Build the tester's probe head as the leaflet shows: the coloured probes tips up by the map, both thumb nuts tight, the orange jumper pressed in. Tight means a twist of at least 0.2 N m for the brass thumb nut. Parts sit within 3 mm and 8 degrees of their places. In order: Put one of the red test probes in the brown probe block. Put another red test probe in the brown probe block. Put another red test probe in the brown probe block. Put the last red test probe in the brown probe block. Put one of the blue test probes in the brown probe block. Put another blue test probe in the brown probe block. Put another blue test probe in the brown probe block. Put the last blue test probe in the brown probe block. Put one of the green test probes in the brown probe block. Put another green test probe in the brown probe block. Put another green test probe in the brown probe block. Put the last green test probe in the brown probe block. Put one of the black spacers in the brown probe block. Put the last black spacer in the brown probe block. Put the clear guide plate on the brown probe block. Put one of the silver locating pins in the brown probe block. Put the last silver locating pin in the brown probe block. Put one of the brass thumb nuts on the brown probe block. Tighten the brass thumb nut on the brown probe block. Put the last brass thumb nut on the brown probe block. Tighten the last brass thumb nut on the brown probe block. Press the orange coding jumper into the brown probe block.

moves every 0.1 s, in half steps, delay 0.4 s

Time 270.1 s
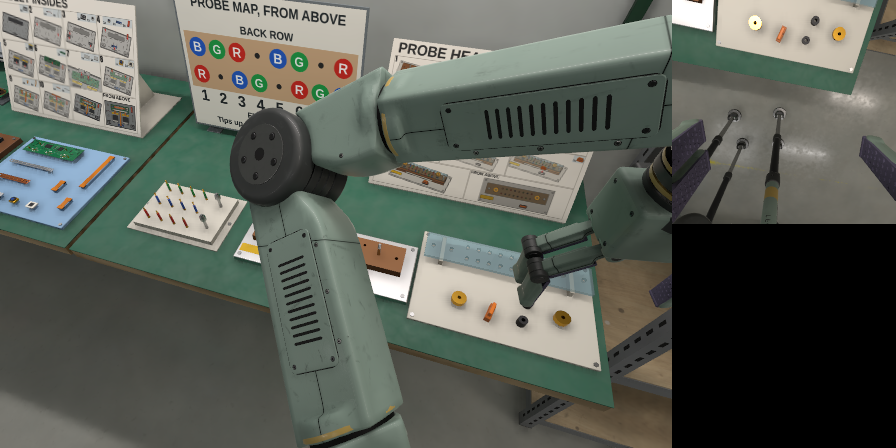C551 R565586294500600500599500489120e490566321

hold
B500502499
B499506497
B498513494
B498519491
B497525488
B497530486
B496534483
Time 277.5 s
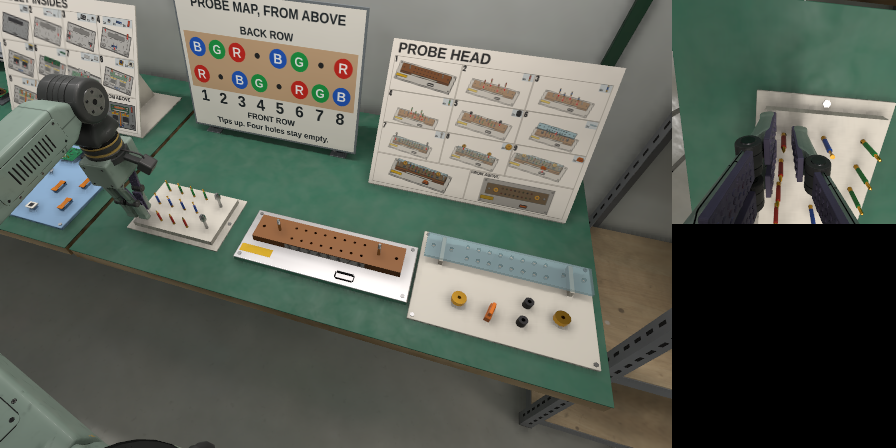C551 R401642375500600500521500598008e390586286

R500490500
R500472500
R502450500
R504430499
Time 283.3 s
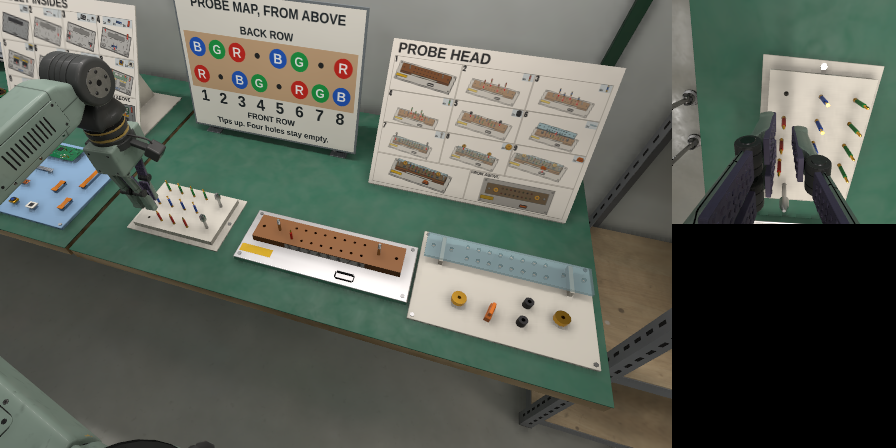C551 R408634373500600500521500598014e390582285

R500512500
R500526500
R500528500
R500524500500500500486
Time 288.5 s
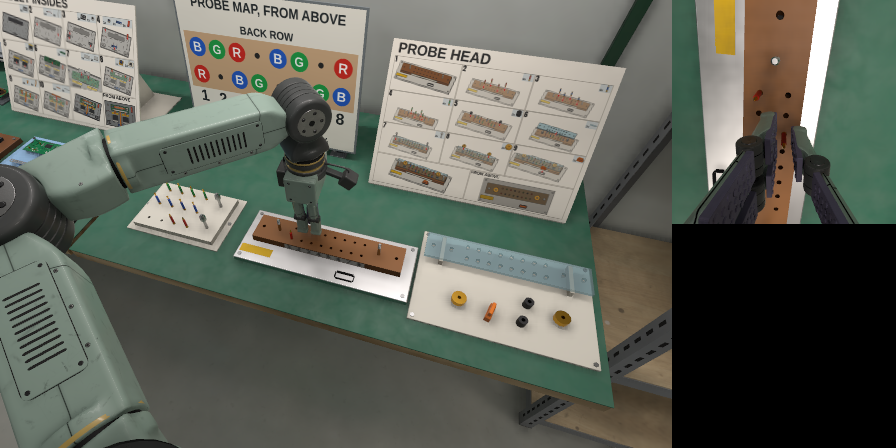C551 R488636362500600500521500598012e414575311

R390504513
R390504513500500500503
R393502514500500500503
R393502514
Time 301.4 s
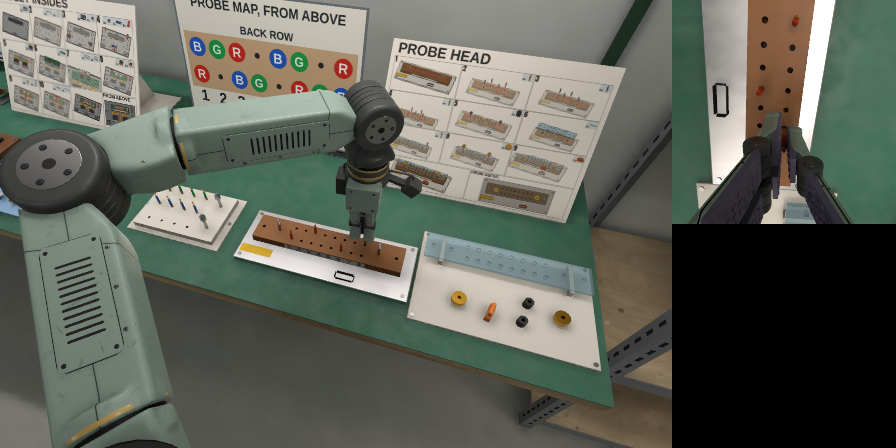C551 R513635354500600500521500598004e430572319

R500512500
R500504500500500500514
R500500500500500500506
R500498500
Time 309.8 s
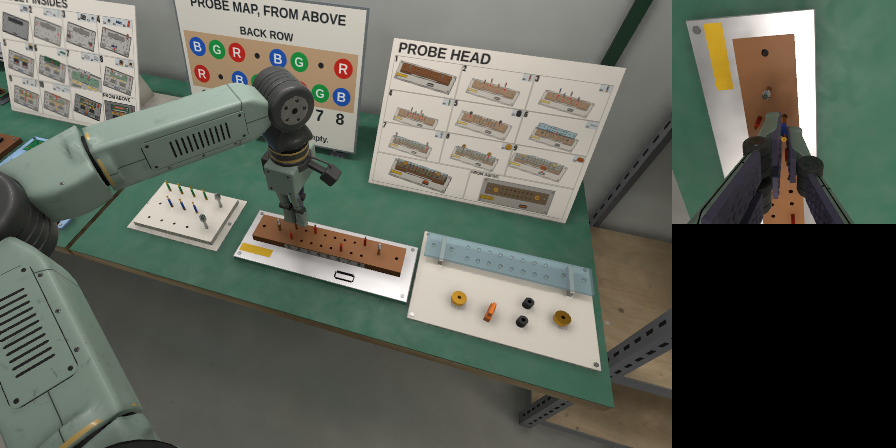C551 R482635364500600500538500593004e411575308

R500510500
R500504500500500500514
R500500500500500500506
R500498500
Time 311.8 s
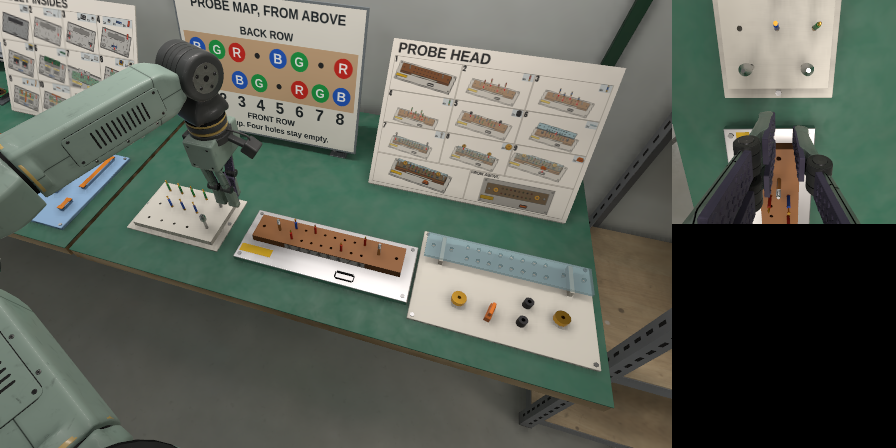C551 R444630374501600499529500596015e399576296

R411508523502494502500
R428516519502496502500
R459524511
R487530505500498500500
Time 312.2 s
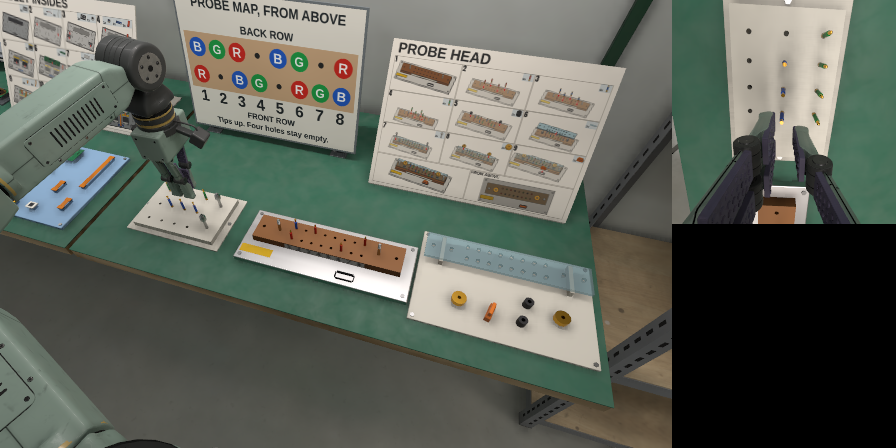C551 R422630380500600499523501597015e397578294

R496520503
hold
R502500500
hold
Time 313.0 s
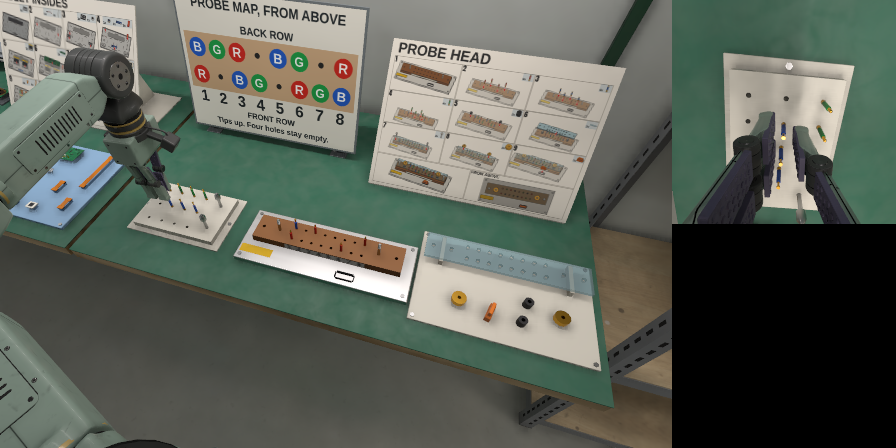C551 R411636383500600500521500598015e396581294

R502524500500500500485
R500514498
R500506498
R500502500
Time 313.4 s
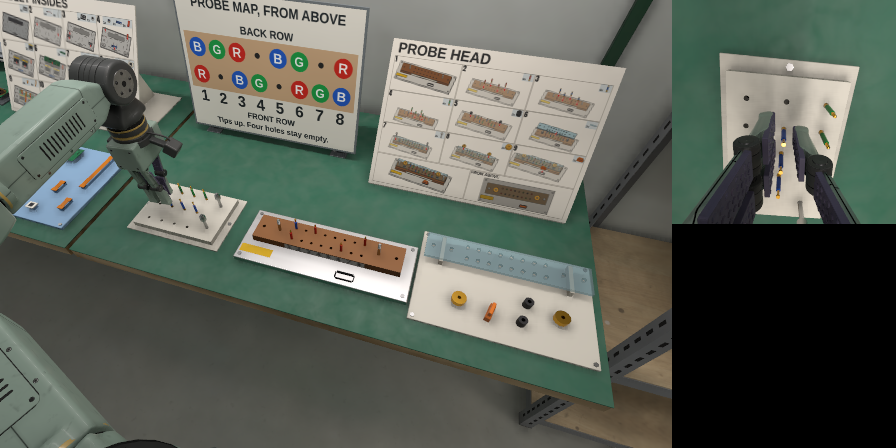C551 R411640383500600500521500598015e396583294

hold
hold
R500498500
R500482500
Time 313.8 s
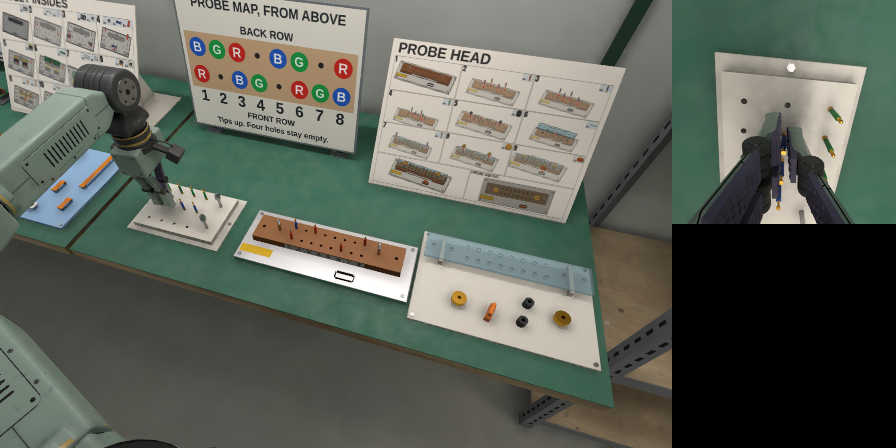C551 R411642382500600500521500598004e395584294

R500460500
R504436499
R512426498
R542446485
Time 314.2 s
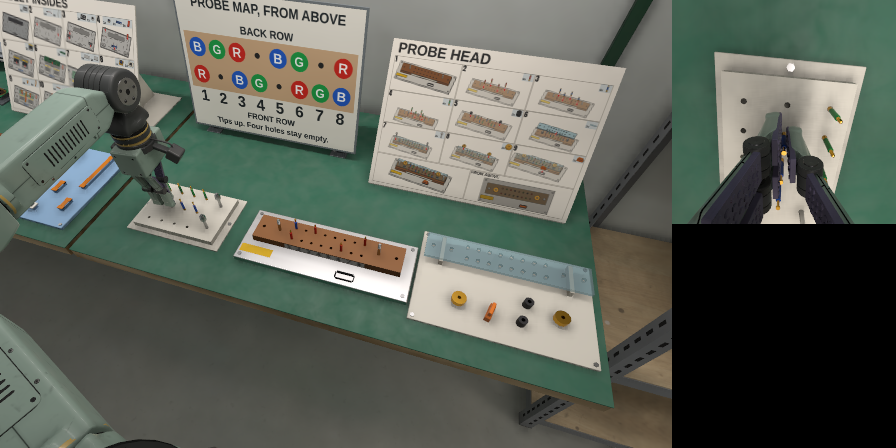C551 R411641382500600500521500598004e396584294

R574470474
R593488466
R597498465
R599502465
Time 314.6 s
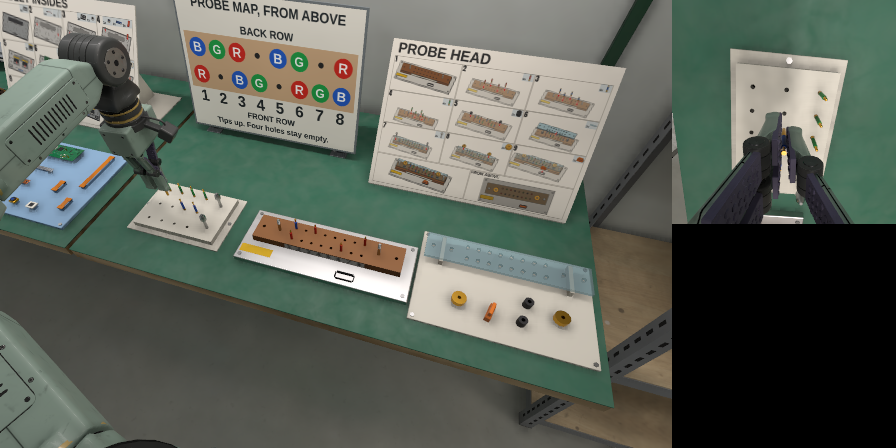C551 R416628381500600500521500598004e397577293

R601500464
R599500465
R601500464
R597500465
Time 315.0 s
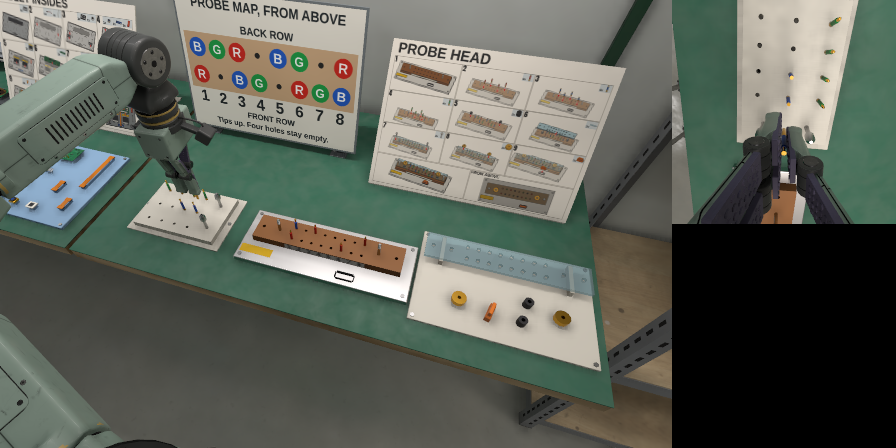C551 R436626374500600500521500598004e397574293

R599500465
R601500464
R595500466
R590500469
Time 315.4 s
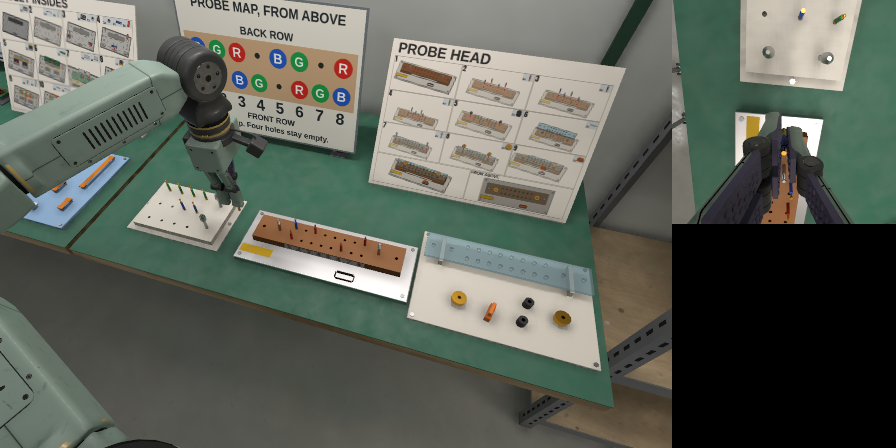C551 R458626366500600500521500598004e401572296

R580504473
R553522481
R527538490
R507540496
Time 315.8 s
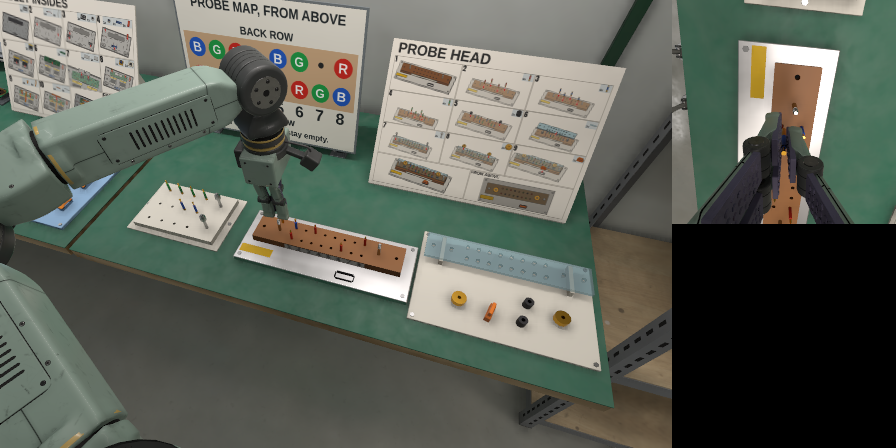C551 R479626358500600500521500598004e408569303

R502534500
R500520500
hold
hold
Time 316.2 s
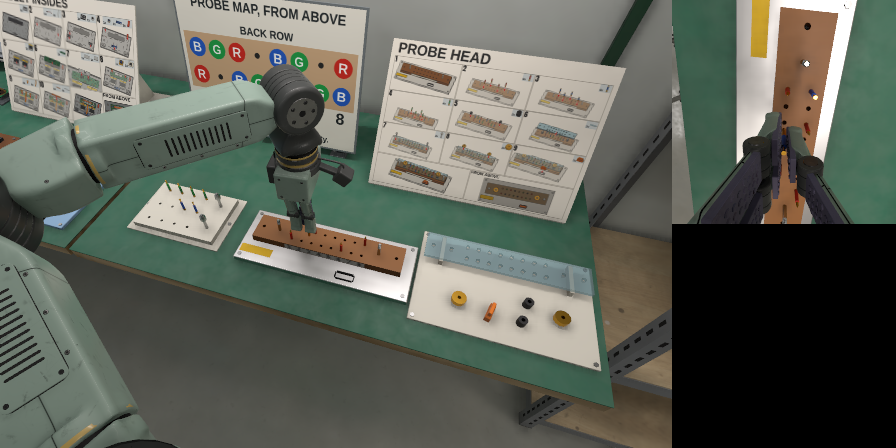C551 R487633356500600500521500598004e411571307

hold
R500510502
R500520502
R500524500
R500522500
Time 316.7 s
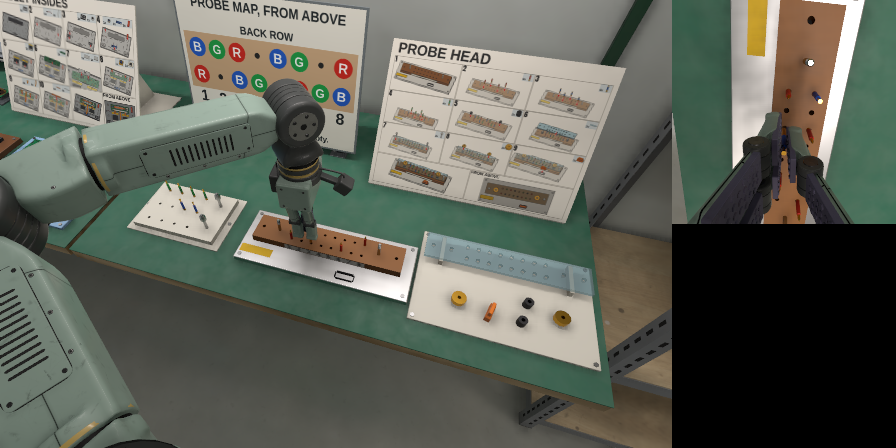C551 R487635356500600500521500598004e411572307

R500512500
R500504500500500500514
R498500500500500500506
hold
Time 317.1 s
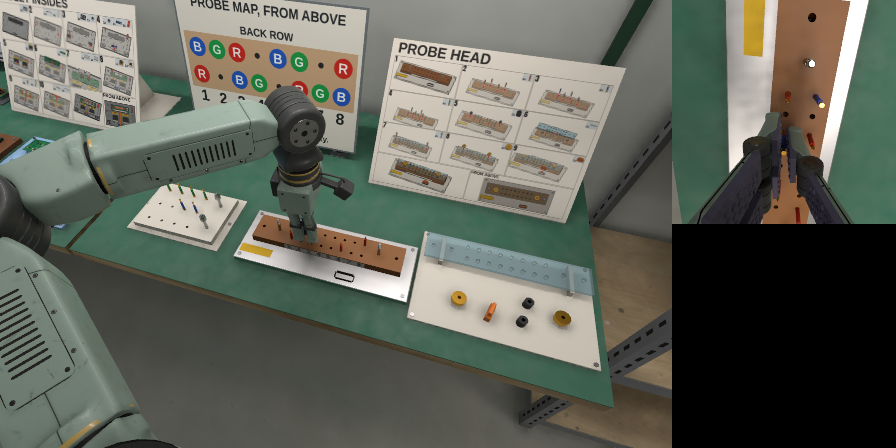C551 R487639356500600500521500598004e411574307

R500498500
R500494500
R500478500
R496460501
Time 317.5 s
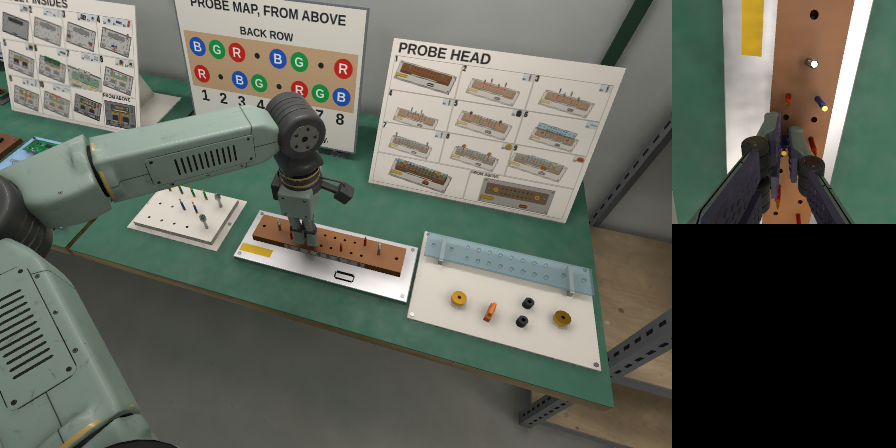C551 R487640356500600500521500598011e410575307

R481450508
R460452515500500500503
R430470525
R409492533
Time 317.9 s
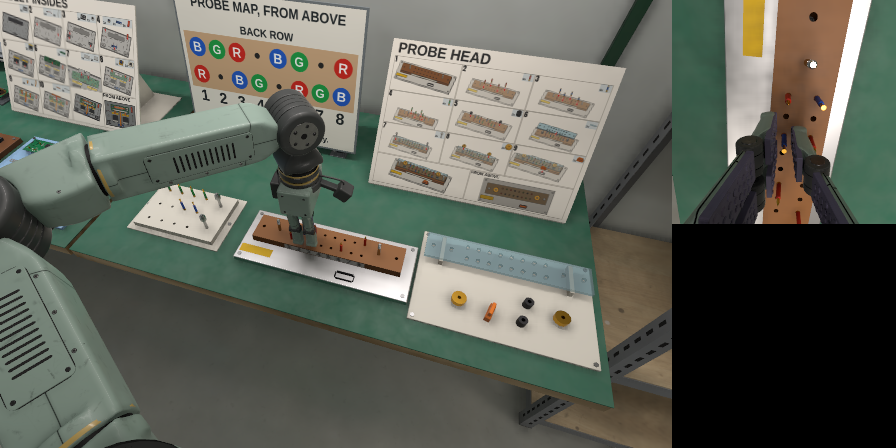C551 R487637356500600500521500598012e411572307

R400502538
R399504536
R401504535
R397504536500500502500
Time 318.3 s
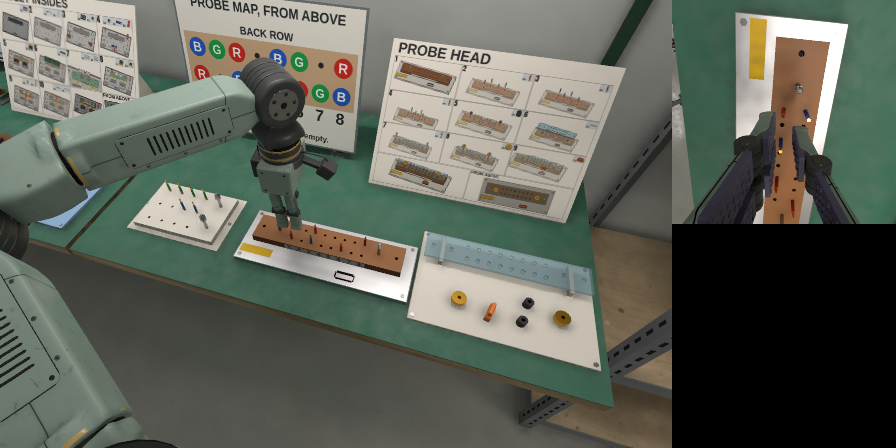C551 R475629360500600500521500598015e405571301

R399502536
R400502538
R398504538
R403504535
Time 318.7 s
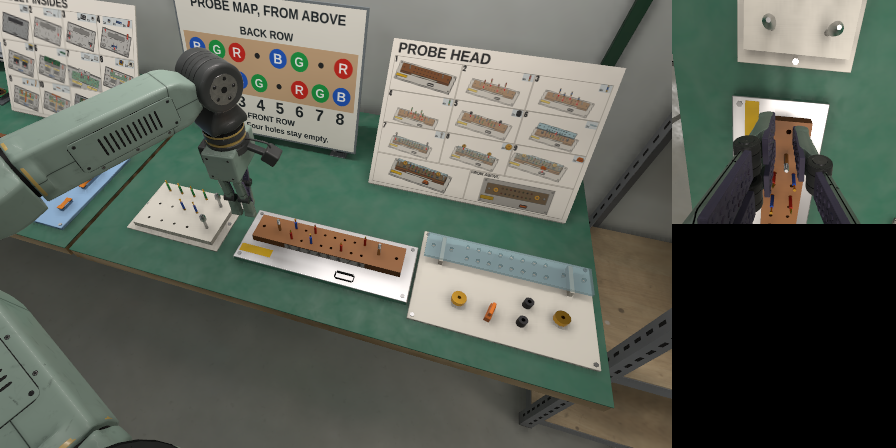C551 R453629368501600499521500598015e399574295

R414508530
R434514524
R461524516
R485530507
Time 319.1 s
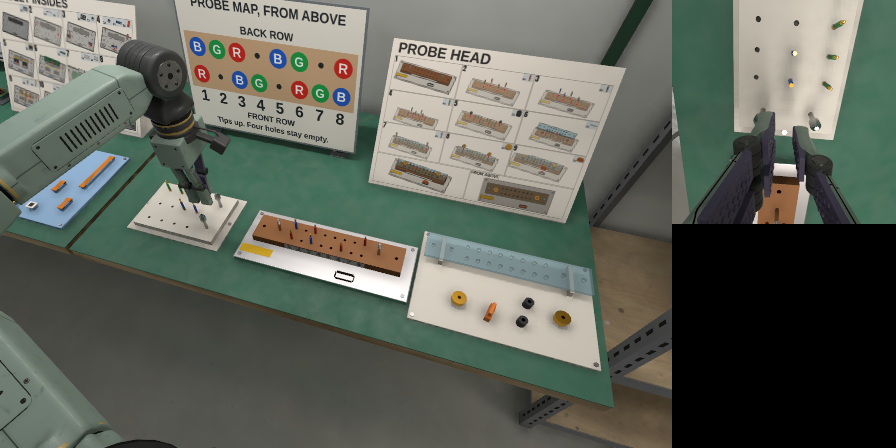C551 R431630376501600499521501598015e397577293

R498520502
R500508500
hold
hold
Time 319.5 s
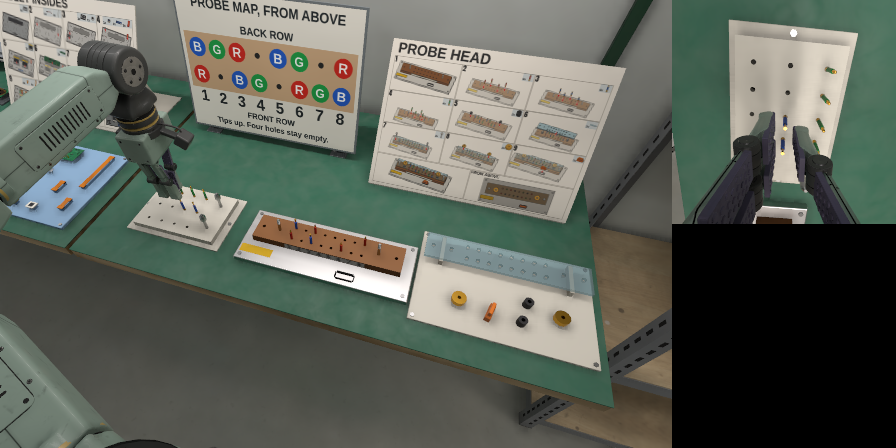C551 R418634380501600499521500598015e396580293

R502512500
R502526500
R500530500
R500524500500500500485
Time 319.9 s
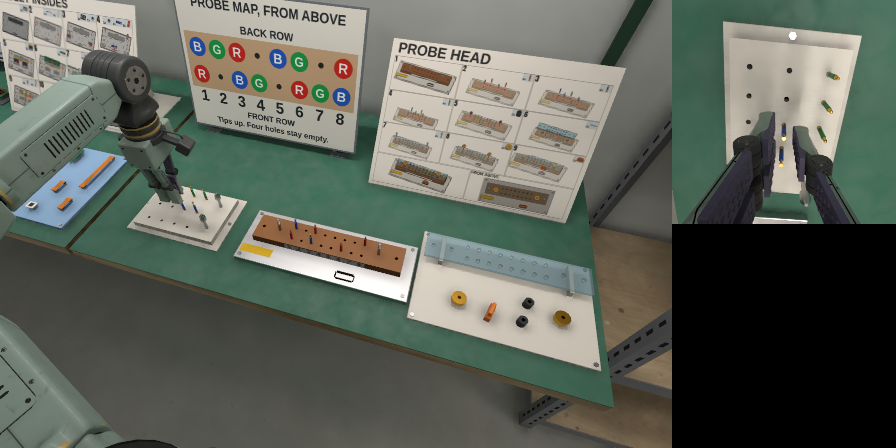C551 R418636380500600500521500598015e396581293

R500514500
R500506500
hold
hold
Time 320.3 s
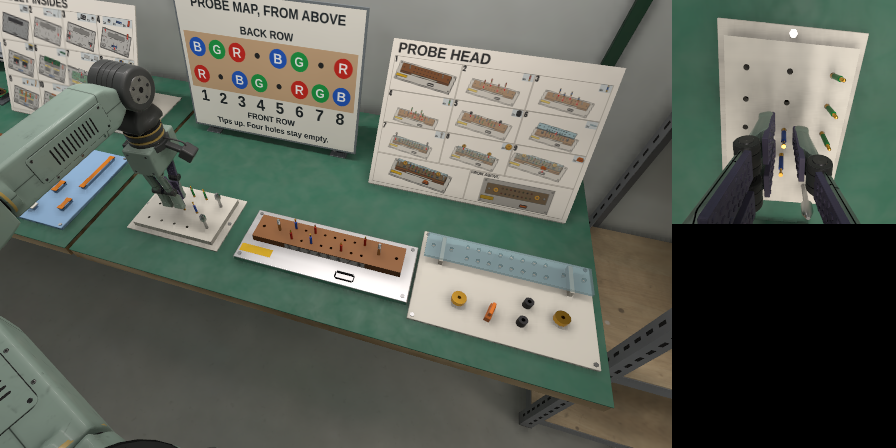C551 R418641380500600500521500598015e395583293

hold
R500498500
R500480500
R502458500
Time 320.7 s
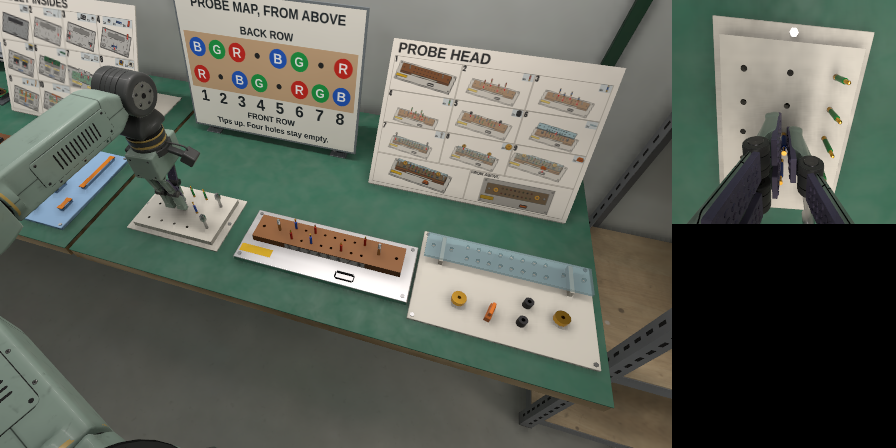C551 R419642380500600500521500598004e395583293

R506436499
R514426497
R545446489
R579472479
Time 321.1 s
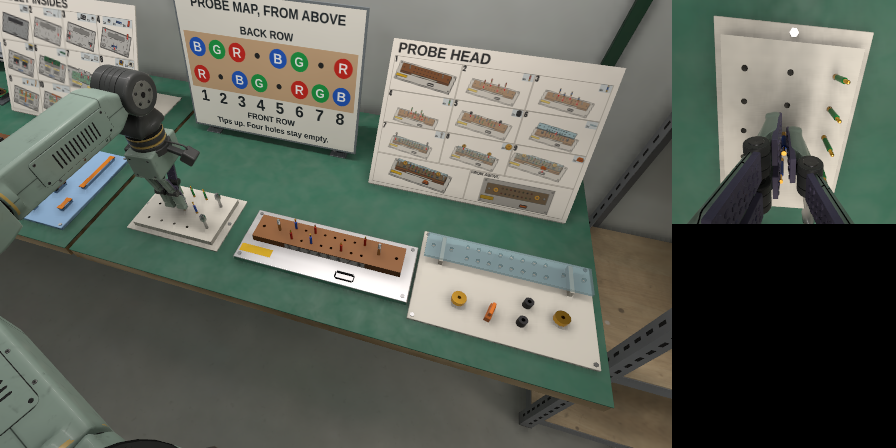C551 R418639380500600500521500598004e396581293

R599492473
R601498473
R602500472
R602500472
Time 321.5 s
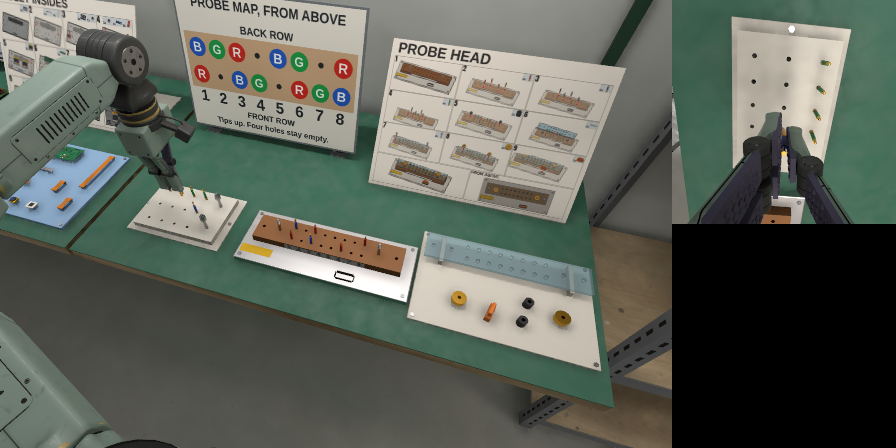C551 R426627378500600500521500598004e398575293

R606502471
R604500472e528486527
R602500472e532484528
R601500473
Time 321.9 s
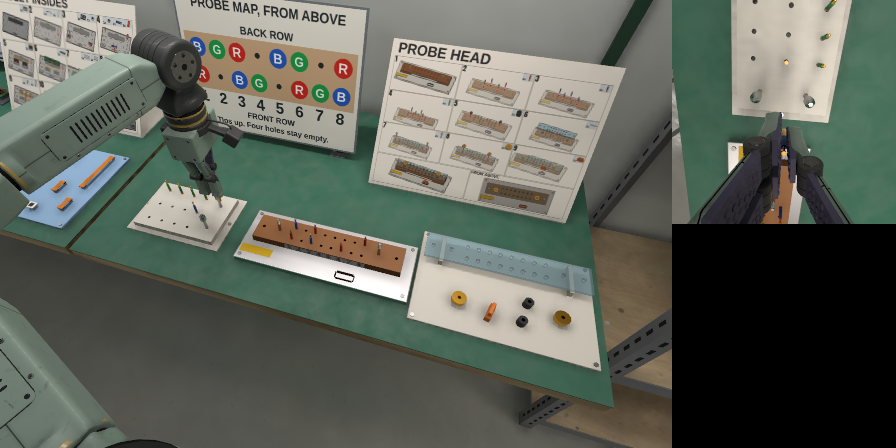C551 R448626372499600500521500598004e401573297

R602500472
R604500472
R595500476
R585504478
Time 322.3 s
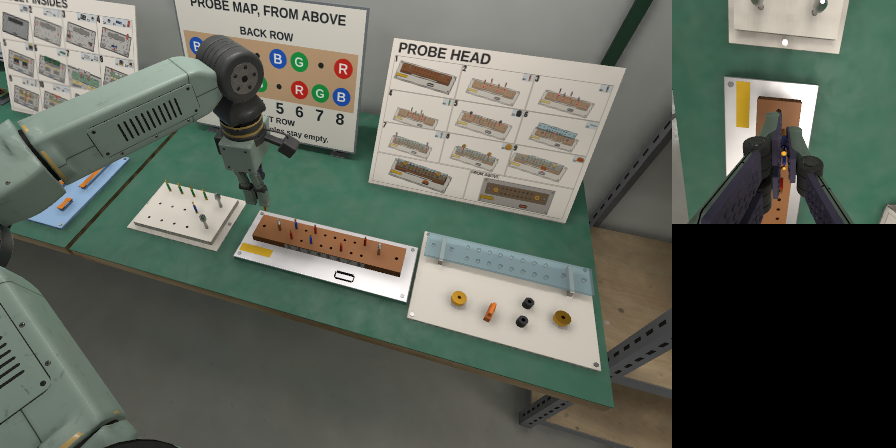C551 R470626366499600500521500598004e408570303

R558520484
R531536491
R512542498
R502536500
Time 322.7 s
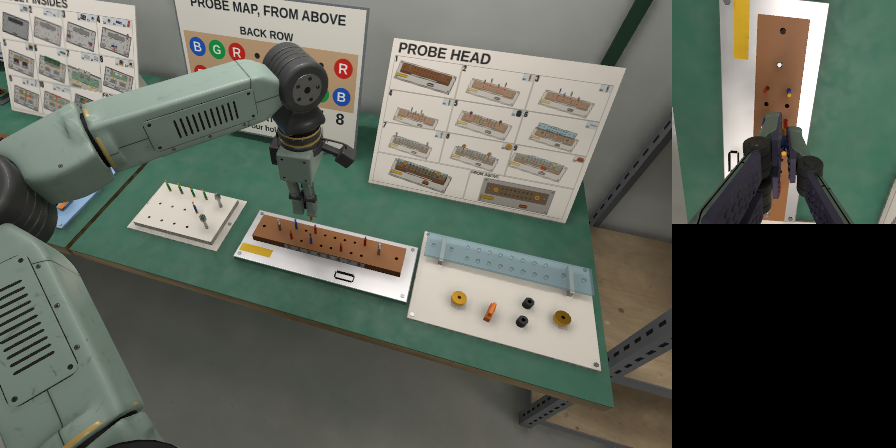C551 R492626361499600500521500598004e419568311

R498522500
hold
R500500500
hold
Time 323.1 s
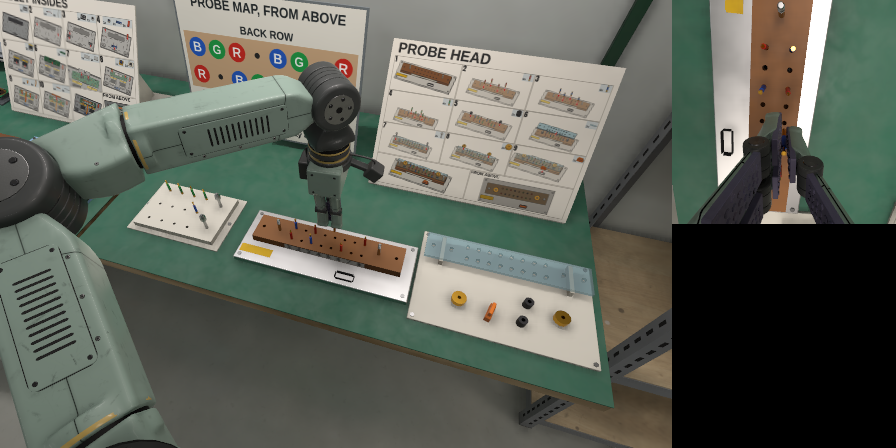C551 R498634359500600500521501598004e420571314

R500500500
R500510500
R500520500
R500524500
R500520500
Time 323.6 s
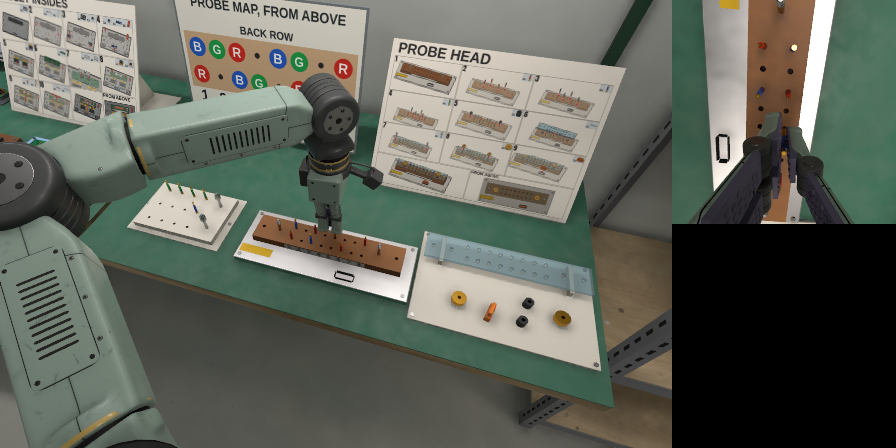C551 R498635359500600500521500598004e420571314

R500512500
R500504500500500500514
R500500500500500500506
hold
